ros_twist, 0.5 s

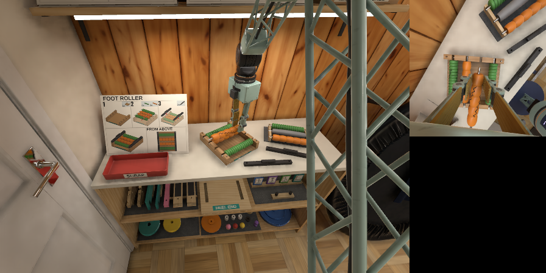R 775 -31 128, 0 0 -100, -90 -43 0, 34. Base. Head -5 40. Camera 65 202 665, 76 -7 -64, -9 -100 0

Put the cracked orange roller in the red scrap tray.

twist: {linear: {x: -0.062, y: 0.219, z: 0.001}, angular: {x: 0.00, y: 0.01, z: -0.33}}
gripper: {position: 0.000}
cmd_vel: {linear: {x: 0.000, y: 0.000}, angular: {z: 0.000}}
head: {pan: 0.00, tilt: 0.00}
